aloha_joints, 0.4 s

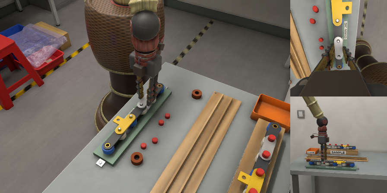R joints 60 19 37 93 0 31 41, 297 -461 856, 0 0 -100, -98 18 0, 29. Torso joints 236. Base. Camera 531 -1027 1481, -27 64 -72, 93 37 -1
[1.046, 0.330, 0.648, 1.626, -0.002, 0.534, 0.710, 0.22, 0.236, 0.000, 0.000, 0.000]

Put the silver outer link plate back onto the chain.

[1.044, 0.338, 0.652, 1.622, -0.003, 0.525, 0.712, 0.14, 0.236, 0.000, 0.000, 0.000]
